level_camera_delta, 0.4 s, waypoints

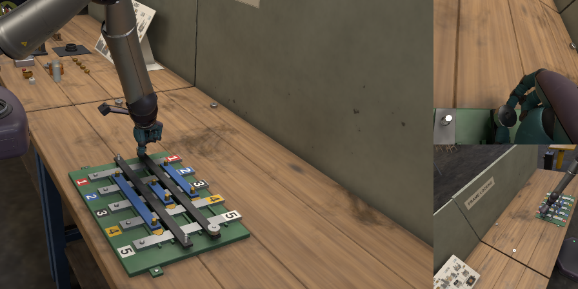R -182 665 1246, 0 100 0, -1 0 100, 14, tips 17 27 107, 17 66 108, 6 46 63, -10 43 56, -22 42 51. Base. Camera 702, 2 45 89, 100 -5 0

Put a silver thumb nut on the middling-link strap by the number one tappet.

R497500499500500500512t499490500i499512500m500499503r500499502l501500500 B500500500
